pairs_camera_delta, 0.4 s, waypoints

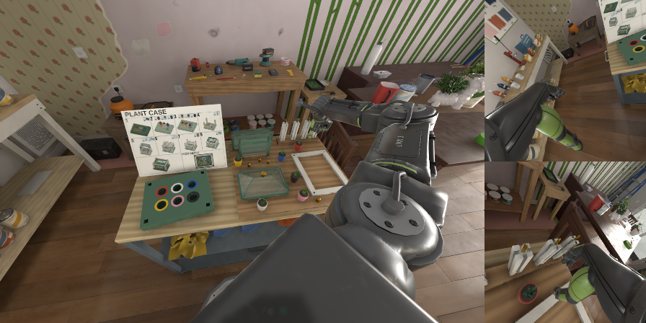R 366 -145 828, -1 67 74, 69 -53 49, 52, tips 15 13 124, 24 80 125, 7 80 125, -10 40 66, -22 39 60. L -493 295 110, 0 67 74, 63 58 -53, 96, tips 15 12 123, 21 -106 124, 4 -106 125, -13 -107 122, -28 -104 102. Base. Head -39 48. Camera 625, 0 -67 -74

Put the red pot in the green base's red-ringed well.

R: position x=-39 y=-22 z=-34 rotation rx=-0.2 ry=+0.0 rz=+0.0 thumb thumb_x=+0 thumb_y=-1 thumb_z=+0 middle middle_x=+0 middle_y=+0 middle_z=+0 ring ring_x=+0 ring_y=+0 ring_z=-1 little little_x=+1 little_y=+0 little_z=+0 | L: position x=+0 y=+1 z=-1
